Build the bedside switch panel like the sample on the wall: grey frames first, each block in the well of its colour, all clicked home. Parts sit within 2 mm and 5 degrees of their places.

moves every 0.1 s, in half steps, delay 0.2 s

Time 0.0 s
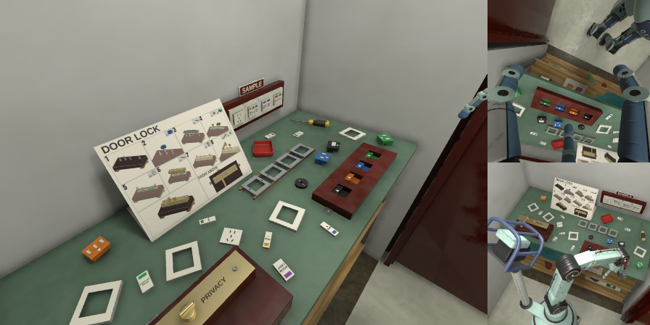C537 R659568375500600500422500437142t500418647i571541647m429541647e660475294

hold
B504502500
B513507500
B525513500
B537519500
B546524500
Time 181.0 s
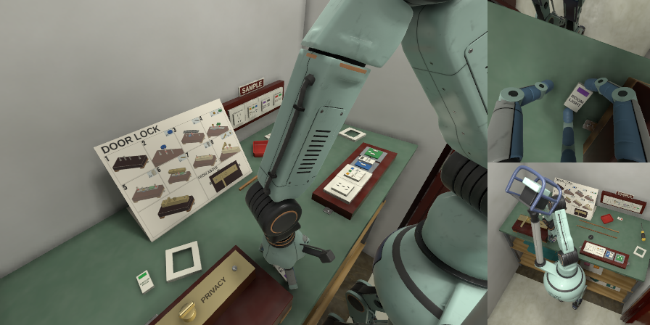C537 R521631322519598512419522446056t500466647i532518647m468517647e544491323

Rt500506498i489495497m511495497
hold
hold
hold
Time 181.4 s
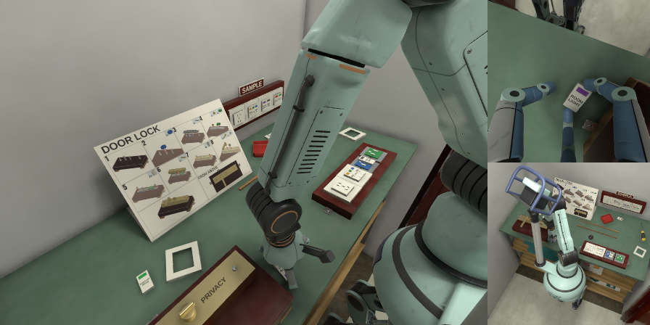C537 R521632322518598512419522446050t500470645i531515646m469515646e544492323

R502494502t500499500i490498498m509498498
R502478502502502500500i491499498
R504450504500508500500m508499498
R513426513500518500500t500499500
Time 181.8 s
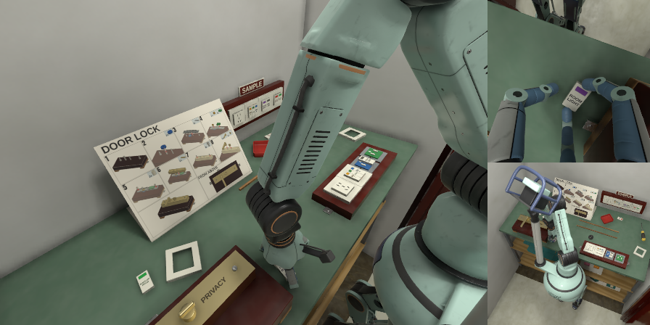C537 R521631322519597512419522446046t500474645i531514646m470514646e545491323

R533422538500544500500i492499499m508500499
R555436560500568500500m507500499
R572462581500584500500i492500499
R584484594500590500500
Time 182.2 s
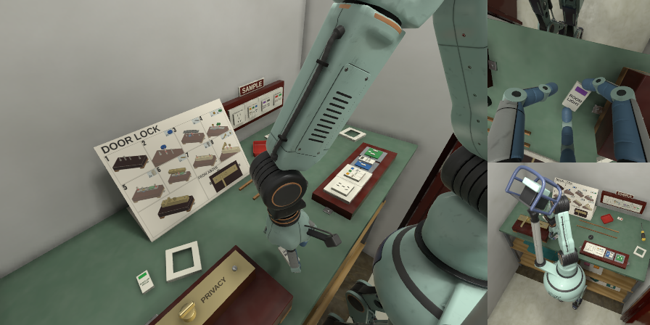C537 R525618326520598509410522461048t500472645i531514646m469514646e558483326

R588498597500592500500
R590500597500592500500t500499500
R592500599502592498500i493499498
R592500597502590498500
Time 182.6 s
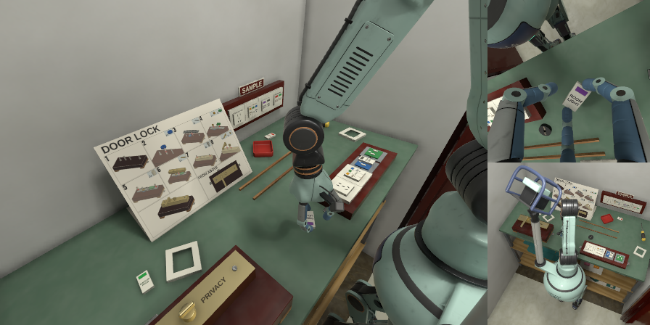C537 R542612344520598494405521524048t500472645i531515646m469514646e573478335

R592502597502590498500
R592502597504592498500
R594502599504594498500
R594502597504592498500
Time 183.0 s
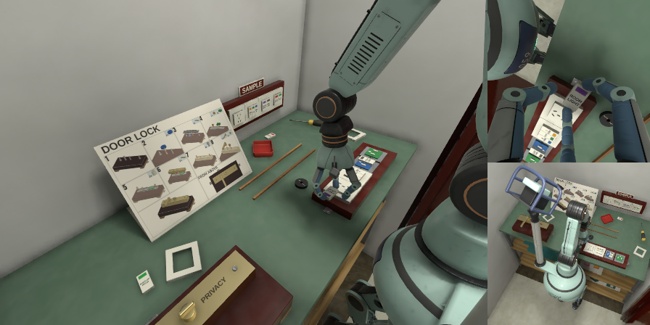C537 R561612364512598482443522579049t500471645i531515646m469514646e582477342

R594502597504590498500
R592502595502590498500
R589504591502592498500
R579508582502586498500
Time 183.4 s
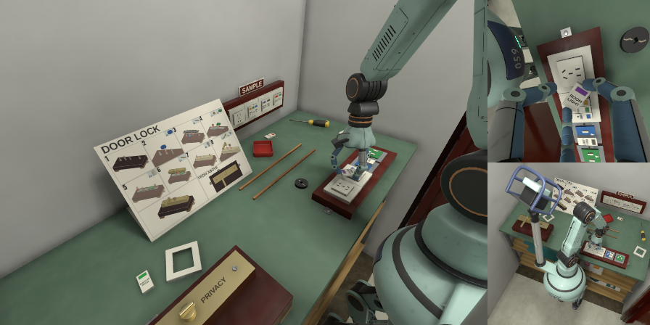C537 R580612385498598479507521598049t500471645i531515646m469514646e590478351

R557524558502566498500
R533536534502544496500
R513526515502522496500
R504510506
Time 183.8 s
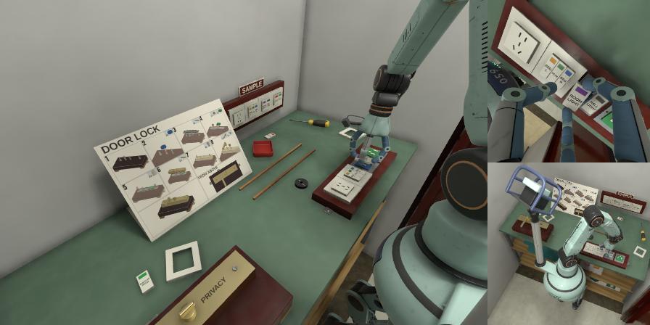C537 R596615402486598484563521575049t500471645i531515646m469514646e598483362

R500502500502500500500
hold
hold
hold
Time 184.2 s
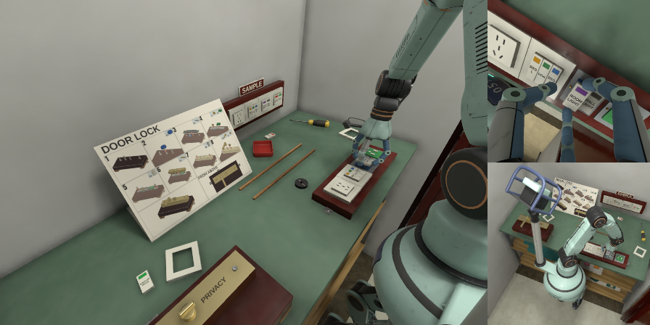C537 R598618404486598486570519569049t500471645i531515646m469514646e598484365

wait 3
R500502502
R500506502
R500508500
R502510500500498500500
R502510502
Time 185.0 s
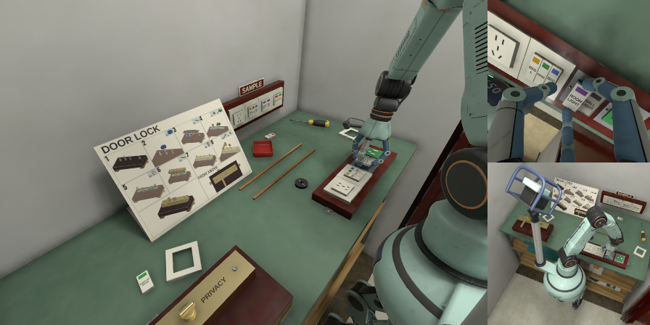C537 R598619404486598486570519569049t500471645i531515646m469514646e598485366

R502508504
R502506502
R502506500
R500504500
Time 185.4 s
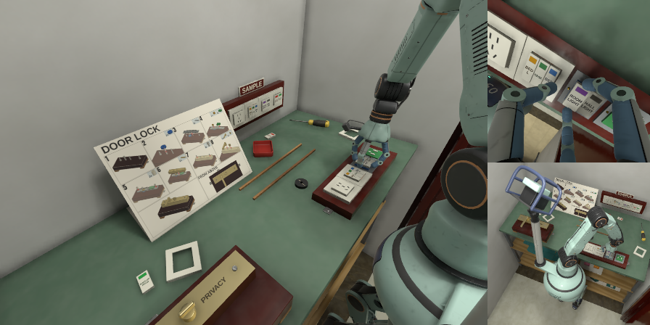C537 R598621405487598486569519569049t500471645i531515646m469514646e599486367

hold
hold
R498502498
Rt500498501i495501499m505501499
R498502498t500493501i500504500m500504500
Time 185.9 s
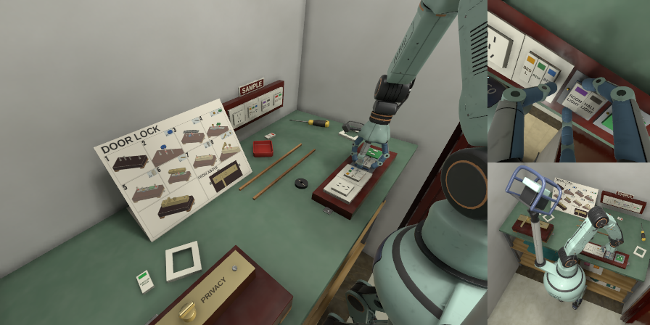C537 R599621405487598486569519569049t500471645i531514646m469514646e599486368

R498502498t500490502i503505501m497505501
R498500498i504505500m496505500
R498496498i503504500m497504500
R500490498t500498500i502502500
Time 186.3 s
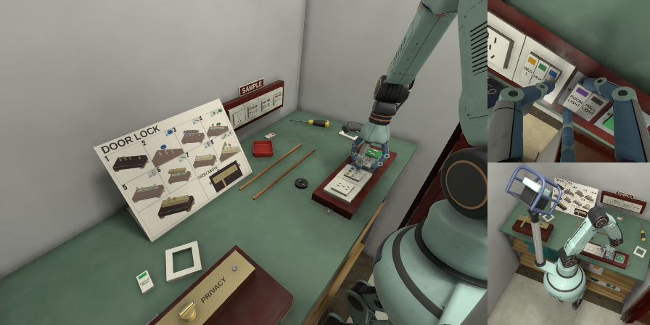C537 R598622404487598486569519569056t500465646i532517646m468517646e599486368

R502484498m500501500
R506484494
R513488485498500502500i500499500m500499500
R524494474496500504500
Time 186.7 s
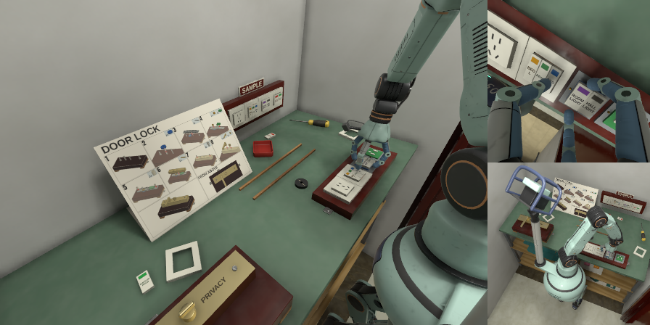C537 R598620404487598487569519569065t500460647i535521646m465521646e598485366

R532502467496500504500
R522516476
R507526491
R500526496i499501501
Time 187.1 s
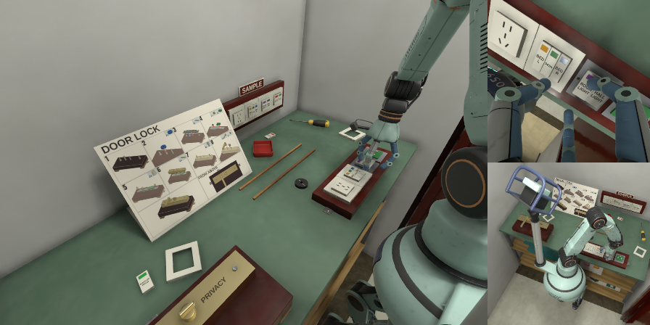C537 R603618399484598485569522569064t500460647i535520646m465520646e601483364

R500528494i499503503
Ri499505504
R497522492492500499500i500506505
Ri499506506
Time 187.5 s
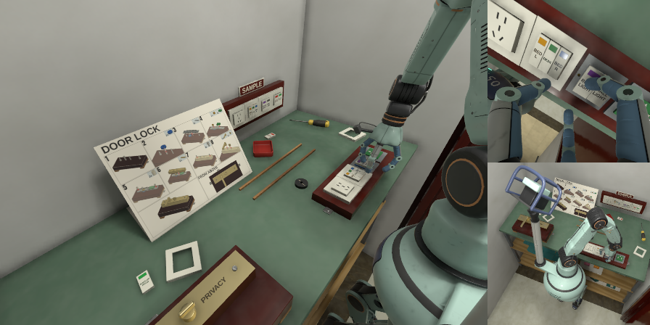C537 R604620399483598488569521570063t500460647i535516643m465520646e602484365

Ri500507506
Ri500508507
R497510490i500509507
R497498490t500494500i506513506m495503500
R496478494t500482500i518521503m485509500
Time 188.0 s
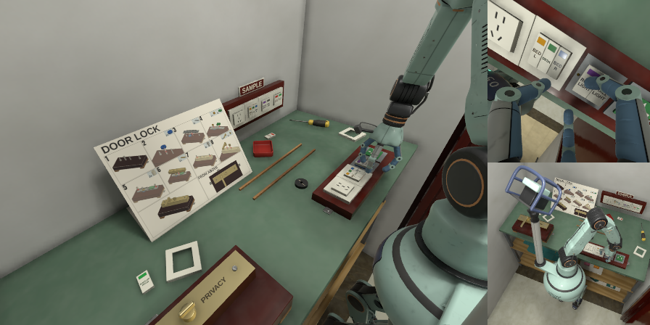C537 R604620399483598488569520569063t500460647i535515645m465520646e602484365

R490460497494498498500t500479500i524524499m482511500
R467464495496492498500i516511498
R441482487500486496500i504498497
R412496479502480496500i498493499
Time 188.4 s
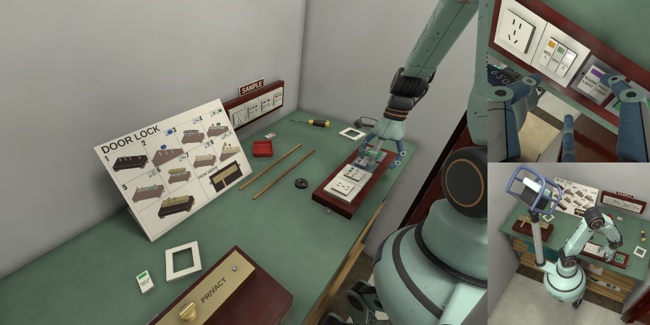C537 R602614397484598485568522570105t500442647i554537649m450529647e601482360

R392498474502478498500i498495499
R383500471502478498500
R381500469504480500500
R381500467504480500500i500499500
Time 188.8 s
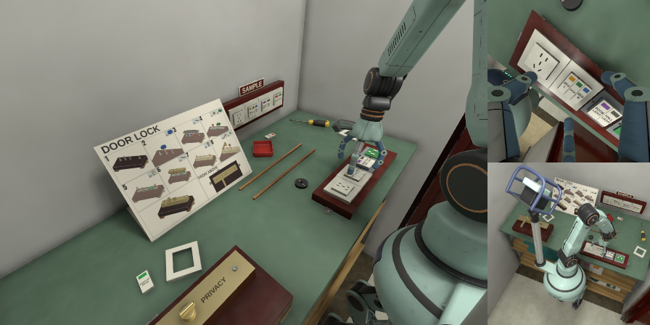C537 R583613392489598484558519579108t500438647i554532647m447531647e593479354

R381500465504478500500
R381500463504478502500
R383500461502478502500
R384500459502478500500
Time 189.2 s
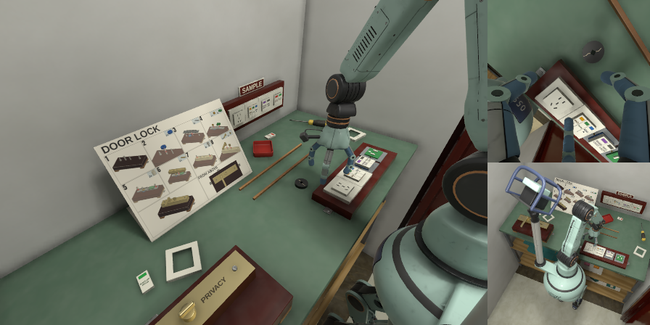C537 R557613385494599486544515588108t500438647i554531647m446531647e584479350

R384500457504478500500
R384500455504478502500
R388500453504478502500
R390500448504478502500
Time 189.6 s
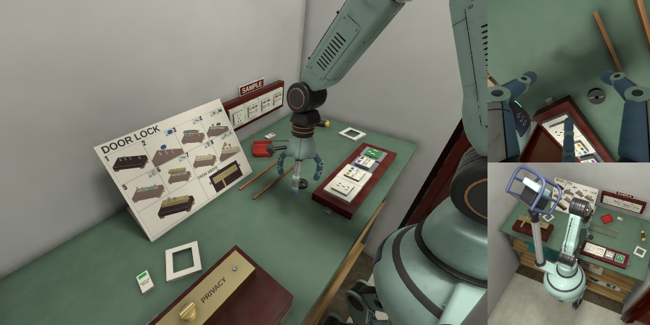C537 R533613376498599488529512595108t500438647i554531647m446531647e574481348

R392500446502478502500
R391500444502478502500
R393500442504480502500
R393500440504478502500
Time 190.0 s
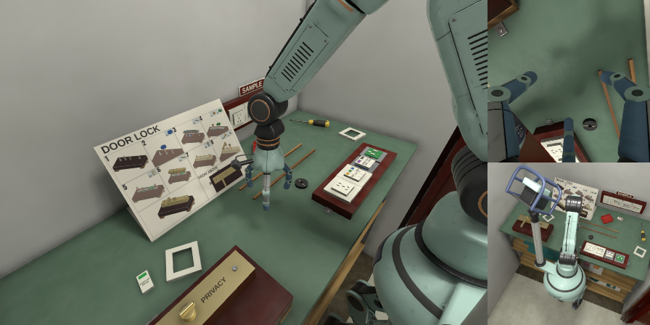C537 R509612365500600491513509599108t500438647i554531647m446531647e563485345

R397500438504478502500
R397502436504478502500
R397502434502478502500
R396502432502478502500
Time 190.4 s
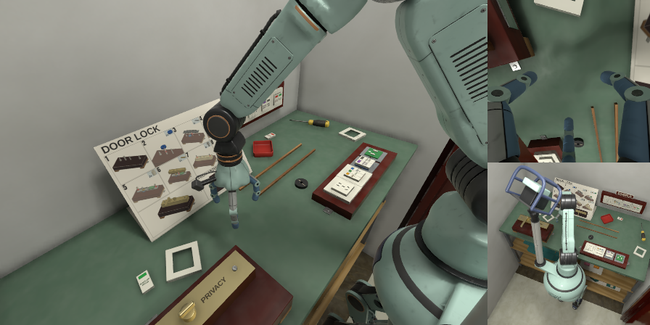C537 R486612351501600495497505600108t500438647i554531647m446531647e550491340

R403508433504480504500
R409526435504480504500
R417542442504480502500
R441556458502484502500
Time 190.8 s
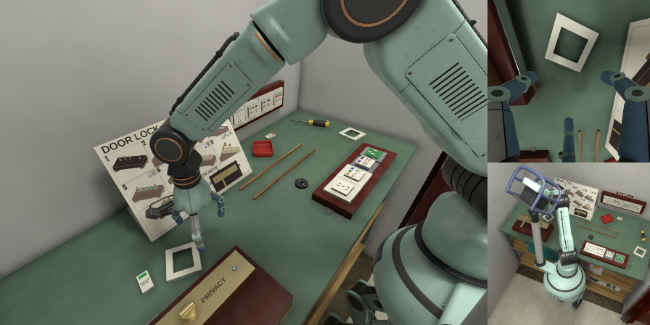C537 R464614337501600498481502598108t500438647i554531647m446531647e536500333

R466558477500490502500
R487540491500494502500
R496522498
R500508500500500502500
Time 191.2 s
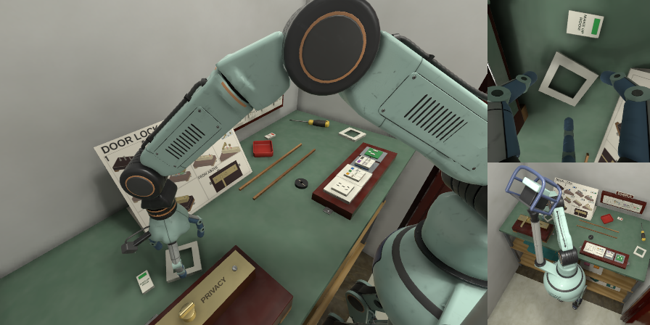C537 R453625329501600500470501596108t500438647i554531647m446531647e525513328

hold
hold
hold
hold
hold
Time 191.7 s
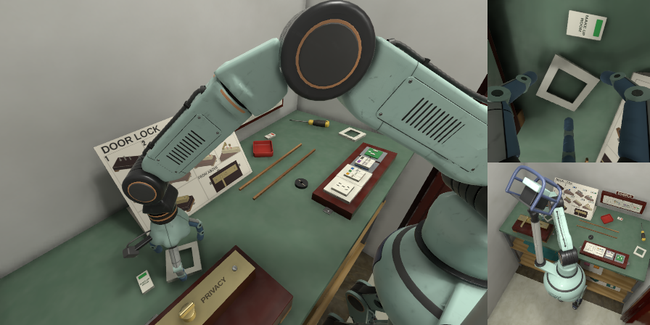C537 R453627329500600500470500595108t500438647i554531647m446531647e524515328

hold
R500504500
R500510500
R500522500
R500528500t500506500i495498500m505497500
R500524500t500512500i490495500m511494500
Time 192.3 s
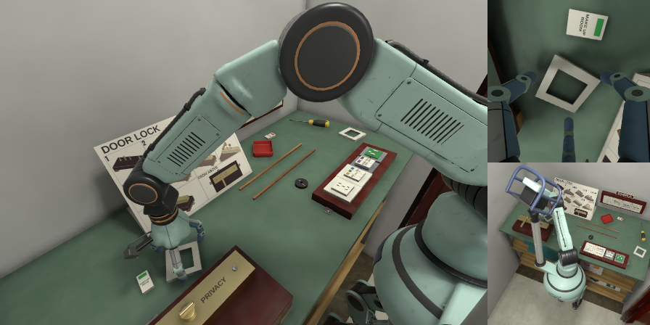C537 R453628329500600500470500595108t500438647i554531647m446531647e524515328

R500514500i490495500m511494500
Rt500507500i501501500m499500500
Rt500497500i496498500m505498500
Rt500501500i490494500m511494500
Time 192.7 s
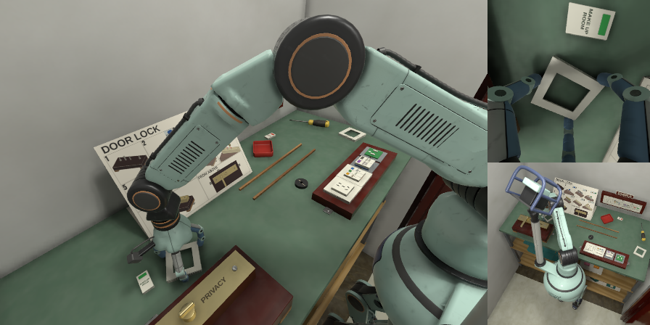C537 R453632329500600500470500595096t500446647i550528647m451528646e522518328

Rt500504500i484491499m516491499
Rt500506500i486493500
Rt500506500m514494500
hold
Rt500506500
Ri486495499m514494499
R500492498
R502476500
R504448504500498500500
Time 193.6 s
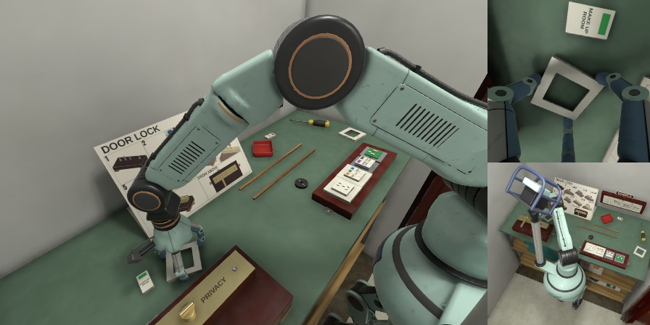C537 R453632329500600500470500595094t500445647i549526647m452526647e522518328

R513430511500492500500
R536440527500480500500m514495499
R560462547500470500500
R579482564500464500500
